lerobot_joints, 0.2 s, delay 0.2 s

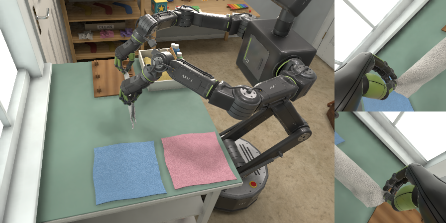R joints 91 24 -77 70 63 -72 37, 661 -105 996, 2 0 -100, 98 18 2, 0, tips 17 42 123, 24 56 125, 5 54 124, -10 43 56, -22 42 51. L joints 96 24 -86 69 68 -68 39, 664 105 998, 3 1 -100, -99 16 -3, 0, tips 17 -43 122, 23 -58 125, 5 -54 124, -10 -43 56, -22 -42 51. Torso joints 359. Base. Camera 751 846 1682, -22 -68 -70, -97 24 7
{"right_j1.pos": 90.8, "right_j2.pos": 23.7, "right_j3.pos": -76.7, "right_j4.pos": 70.0, "right_j5.pos": 63.1, "right_j6.pos": -71.7, "right_j7.pos": 36.5, "right_grip.pos": 0, "right_thumb_x.pos": 16.6, "right_thumb_y.pos": 41.6, "right_thumb_z.pos": 123.0, "right_index_x.pos": 24.1, "right_index_y.pos": 56.4, "right_index_z.pos": 125.4, "right_middle_x.pos": 5.0, "right_middle_y.pos": 54.1, "right_middle_z.pos": 124.3, "right_ring_x.pos": -10.1, "right_ring_y.pos": 43.2, "right_ring_z.pos": 55.7, "right_little_x.pos": -22.0, "right_little_y.pos": 41.6, "right_little_z.pos": 50.7, "left_j1.pos": 95.9, "left_j2.pos": 23.7, "left_j3.pos": -85.6, "left_j4.pos": 69.0, "left_j5.pos": 68.4, "left_j6.pos": -67.7, "left_j7.pos": 39.3, "left_grip.pos": 0, "left_thumb_x.pos": 16.8, "left_thumb_y.pos": -43.4, "left_thumb_z.pos": 122.1, "left_index_x.pos": 22.6, "left_index_y.pos": -57.6, "left_index_z.pos": 125.3, "left_middle_x.pos": 5.3, "left_middle_y.pos": -54.3, "left_middle_z.pos": 123.7, "left_ring_x.pos": -10.0, "left_ring_y.pos": -42.8, "left_ring_z.pos": 56.1, "left_little_x.pos": -22.1, "left_little_y.pos": -41.6, "left_little_z.pos": 50.8, "t1.pos": 359.4, "forward.pos": 0.0, "left.pos": 0.0, "turn_left.pos": 0.0}

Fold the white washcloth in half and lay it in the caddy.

{"right_j1.pos": 90.8, "right_j2.pos": 29.3, "right_j3.pos": -75.7, "right_j4.pos": 83.9, "right_j5.pos": 62.4, "right_j6.pos": -76.9, "right_j7.pos": 43.7, "right_grip.pos": 0, "right_thumb_x.pos": 18.7, "right_thumb_y.pos": 65.3, "right_thumb_z.pos": 111.8, "right_index_x.pos": 20.8, "right_index_y.pos": 41.7, "right_index_z.pos": 119.4, "right_middle_x.pos": 5.0, "right_middle_y.pos": 43.7, "right_middle_z.pos": 119.0, "right_ring_x.pos": -10.3, "right_ring_y.pos": 42.7, "right_ring_z.pos": 56.1, "right_little_x.pos": -21.6, "right_little_y.pos": 41.5, "right_little_z.pos": 50.7, "left_j1.pos": 96.9, "left_j2.pos": 29.3, "left_j3.pos": -84.8, "left_j4.pos": 82.8, "left_j5.pos": 67.0, "left_j6.pos": -72.3, "left_j7.pos": 46.8, "left_grip.pos": 0, "left_thumb_x.pos": 18.2, "left_thumb_y.pos": -64.2, "left_thumb_z.pos": 112.0, "left_index_x.pos": 20.9, "left_index_y.pos": -43.8, "left_index_z.pos": 120.0, "left_middle_x.pos": 5.4, "left_middle_y.pos": -45.7, "left_middle_z.pos": 119.5, "left_ring_x.pos": -10.1, "left_ring_y.pos": -43.4, "left_ring_z.pos": 56.8, "left_little_x.pos": -21.4, "left_little_y.pos": -41.9, "left_little_z.pos": 51.4, "t1.pos": 359.4, "forward.pos": 0.0, "left.pos": 0.0, "turn_left.pos": 0.0}
